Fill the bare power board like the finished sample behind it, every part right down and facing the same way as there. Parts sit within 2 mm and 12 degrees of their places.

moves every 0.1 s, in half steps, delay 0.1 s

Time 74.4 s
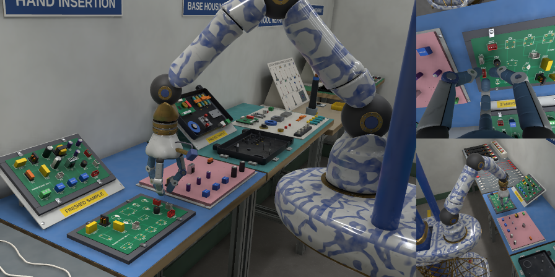C518 R478613492500600500404500472015t500484646i513508646m487508646e538494491

R552502592500560498500t500499501i501500501m499501501
R548504586500558498500
R537512568500546498500
R528520549500532500500
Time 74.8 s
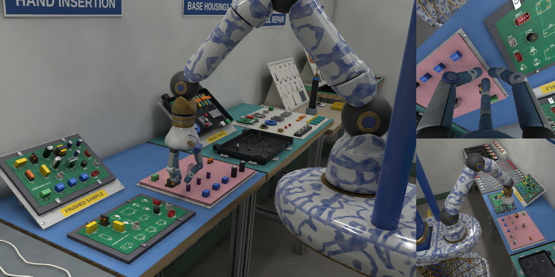C518 R488614510500600499401500514016t500483647i513508646m487508646e542492497

R515520527500518500500
R507514512502508500500
hold
R500502500500500500500
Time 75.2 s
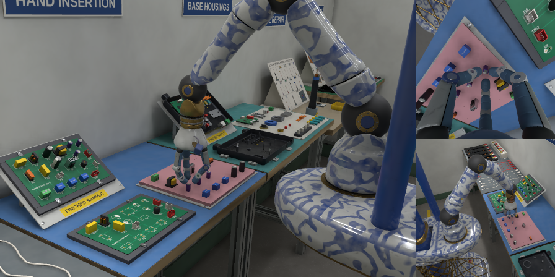C518 R491618515500600499403500525016t500483647i514508647m486508647e541493498

hold
hold
R500510498
R500520498t500504500i497499500m502498500
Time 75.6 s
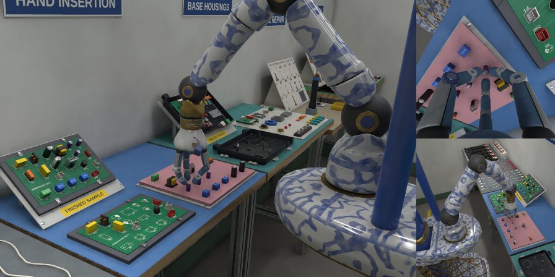C518 R491618515500600499403500525016t500483647i514508647m486508647e540493499

R500522500t500506500i496497500m504497500
R500516500t500506500i495497500m504497500
R500508500t500506500i495497500m505497500
Rt500503498i496498498m504498498
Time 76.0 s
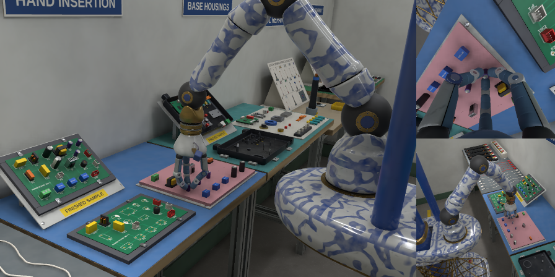C518 R491622515500600499403500525009t500488647i511506647m488506647e538495499

Rt500503497i495497496m505497496
hold
Rm504498497
Ri496498498m504498498
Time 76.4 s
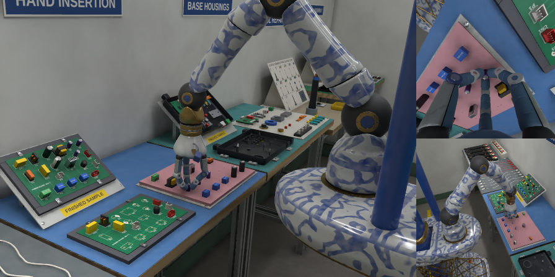C518 R491622515500600499403500525009t500488646i510506646m489506646e538495499

R500498500
R500492500
R498484498
R490470492
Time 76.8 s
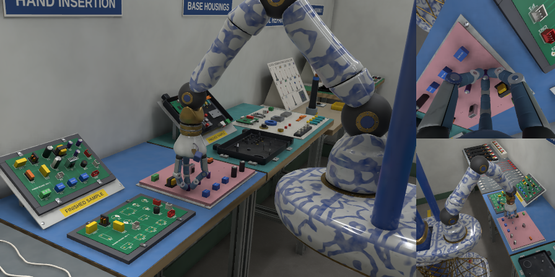C518 R491621515500600499403500525009t500488646i511506646m488506646e539494499

R475460485
R451470468
R426488453
R409502444
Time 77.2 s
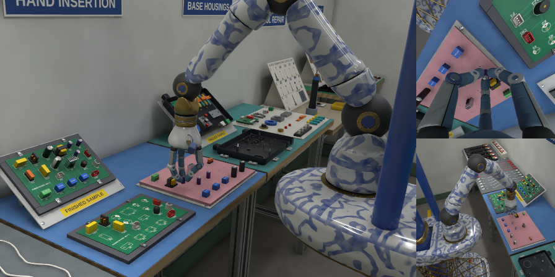C518 R483615510500600499403500525009t500488646i510506646m488506646e537495495

R405506440
R420514447
R442522460
R469522479
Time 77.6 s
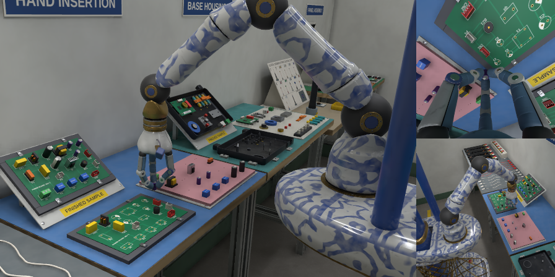C518 R465617499501600499403501525009t500488646i511506646m488506646e527504490

R488516493
hold
R500502500
hold
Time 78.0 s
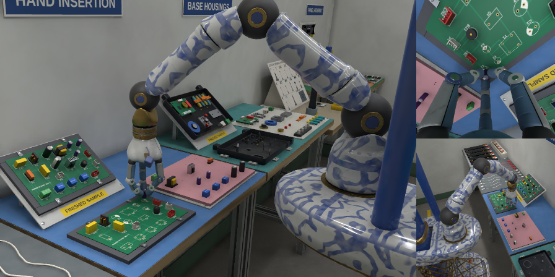C518 R463620497500600499403501525009t500488646i510506646m488506646e526506489

hold
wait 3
R500502500
R500506500500498500500
R500508500
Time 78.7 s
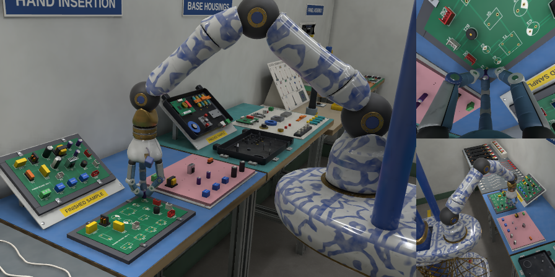C518 R463621497500600499403501525009t500488646i510506646m488506646e525506489

R500508500
hold
R500502500
hold
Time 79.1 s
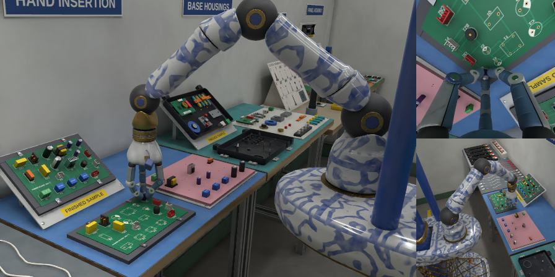C518 R463622497500600499403501524009t500488646i511506646m488506646e525507490

hold
R502502500
R502504500t500502499i496498498m504499498
Rt500501500i499499500m501500500
Rt500499500i501500500m499500500
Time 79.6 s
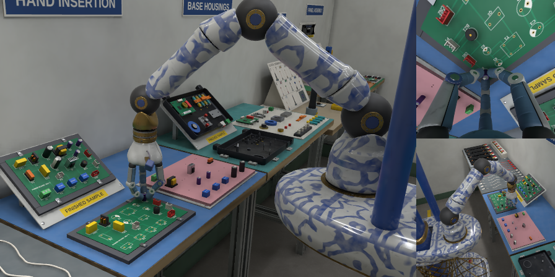C518 R463622497500600499403501524009t500488646i511506646m489506646e525507490

Rt500499500i501501500m499501500
Rt500498500i502501500m498501500
hold
hold
Rt500499500i501501500
Rt500499500
Rt500499500
Rt500499500
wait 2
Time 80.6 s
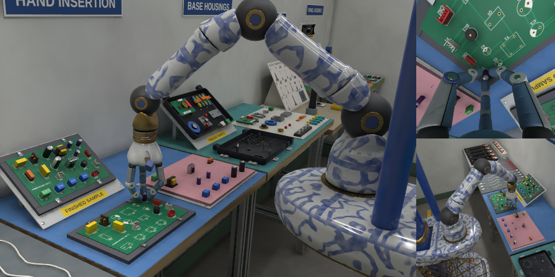C518 R463622497500600499403500524015t500484647i513508647m486508647e525507490

R500488500
R502474502
R510458510
R521452521t500499500i501500500m500501500
R540466542
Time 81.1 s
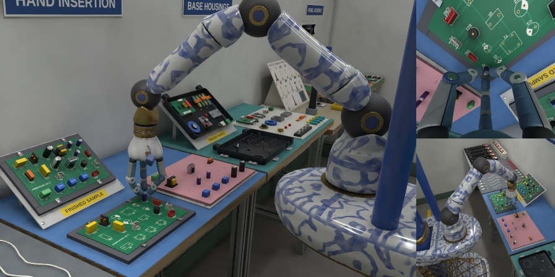C518 R464616498500600499403500524016t500484647i513508647m486508647e529502490

R561486559
R577498577
R586500586
R590500592
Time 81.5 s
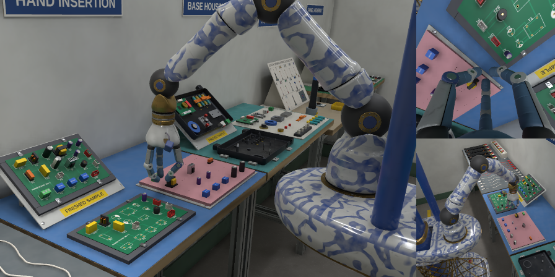C518 R477613511500600499403500524017t500483647i514508647m486509647e537495498

R592500592
R590502586
R582504583
R565512565
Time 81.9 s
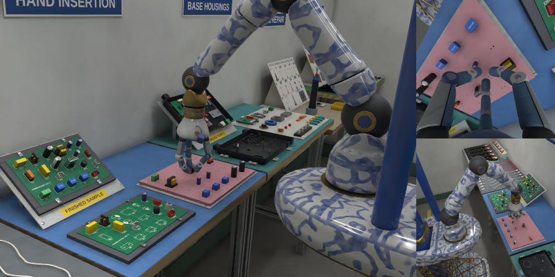C518 R496614530499600499403500524017t500483647i514508647m486509647e547491507

R548520548
R525520527
R511514512
hold
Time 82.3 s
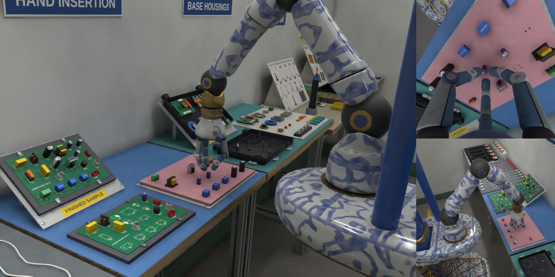C518 R504617539500600499403500524017t500483647i514508647m486509647e548492511

R500502500
hold
hold
R500510500
R500520500t500503500i497499500m502498500
